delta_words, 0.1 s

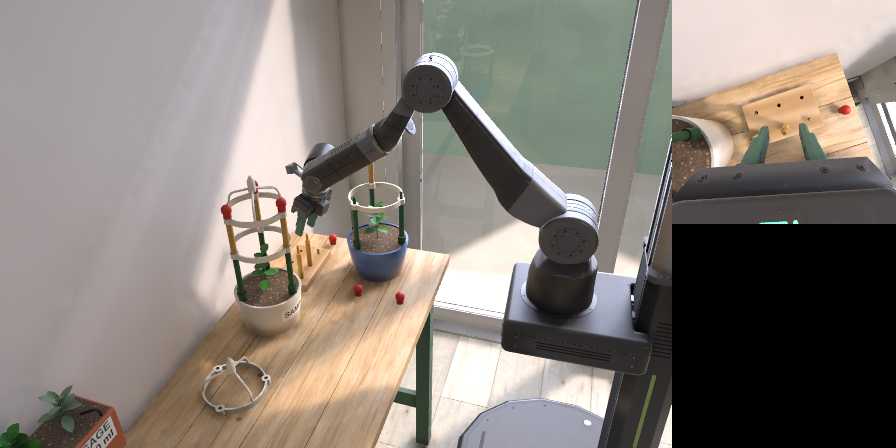R -141 837 1388, -28 94 20, 57 0 82, 42. Base. Camera 988, -4 52 86, 100 7 0

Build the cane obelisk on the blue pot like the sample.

R down 13 near 1 B500500500
